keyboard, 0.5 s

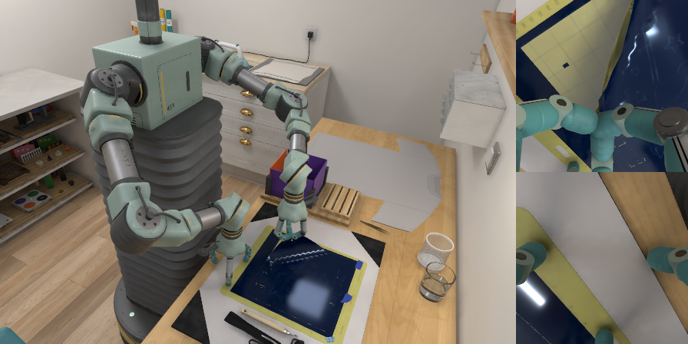R -46 846 731, -4 100 3, -4 -3 100, 95, tips 0 -57 146, 42 24 147, -52 33 146. L 143 790 810, 2 100 -8, 89 -6 -46, 0, tips 0 -1 132, 11 -6 129, -9 -5 133. Base. Camera 1616, 3 56 83, 100 -5 0

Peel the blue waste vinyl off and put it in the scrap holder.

R> x6 thumb 0 -8 0 index 10 6 1 middle -6 4 0 L> d9 r53 s29 k5 l2 z7 index -1 0 -1
